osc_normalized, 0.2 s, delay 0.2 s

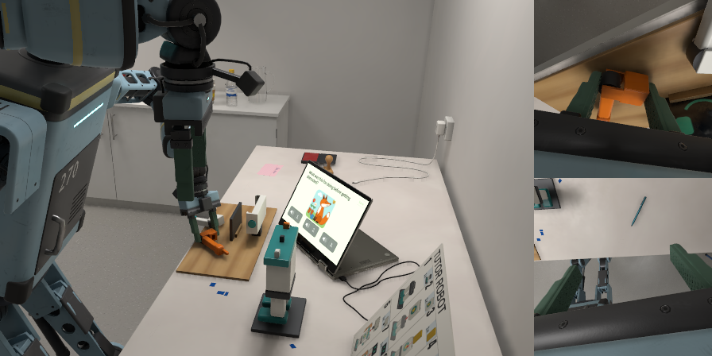R 409 -346 491, 0 0 -100, 0 -100 0, 110. L 330 304 30, 22 -26 -94, 76 65 0, 53. Base. Camera 520 -991 757, -1 92 -39, 100 2 1

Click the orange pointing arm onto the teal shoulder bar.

[0.000, 0.000, 0.000, 0.000, 0.000, 0.000, -1.00, 0.054, -0.053, 0.194, 0.062, -0.103, -0.139, 0.21, 0.000, 0.000, 0.000]
